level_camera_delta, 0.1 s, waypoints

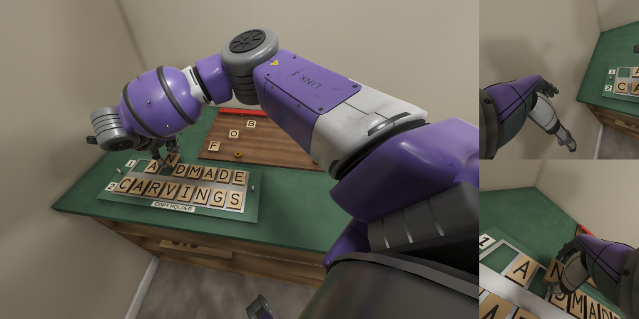R -234 385 368, 5 100 2, 15 -2 99, 49, tips 15 15 124, 23 78 125, 6 78 125, -10 42 56. L -472 202 91, 0 100 0, 64 0 -76, 96, tips 15 12 123, 21 -106 124, 4 -106 125, -13 -107 122. Base. Head -40 47. Camera 449, 0 73 68, 100 0 0

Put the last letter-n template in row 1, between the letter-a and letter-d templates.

R486510484500500500486t501521496i499489499m500490498r500501500 L500500500500500500500 B500500500 E501500
